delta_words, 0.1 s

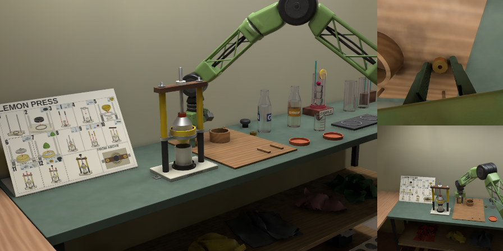R 13 527 1694, 0 100 0, -57 0 -82, 41. Base. Camera 536, -1 25 97, 100 3 0

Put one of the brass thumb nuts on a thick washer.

R right 0 close 22
